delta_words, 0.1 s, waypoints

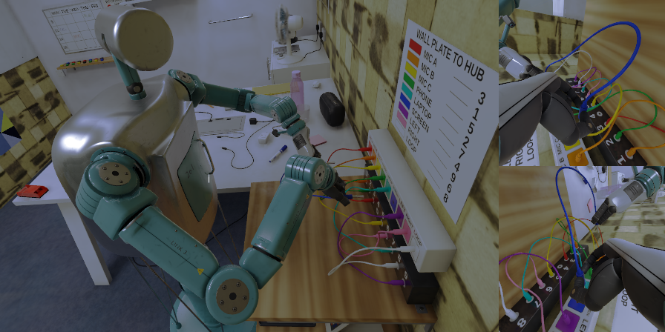R 175 566 552, 63 77 -13, 6 13 99, 2, tips 18 34 107, 19 58 108, 6 45 63. L 149 599 744, 65 76 5, 8 -12 99, 2, tips 18 -34 106, 18 -58 108, 6 -45 63. Base. Camera 778, -9 60 79, 99 15 0

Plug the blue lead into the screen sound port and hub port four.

R right 5 down 3 away 1 tipaway 0 close 1t500504499i501496498m500500500 L right 10 down 14 near 2 tipaway 0 close 2t500497499i500504498m500500500 B501500500
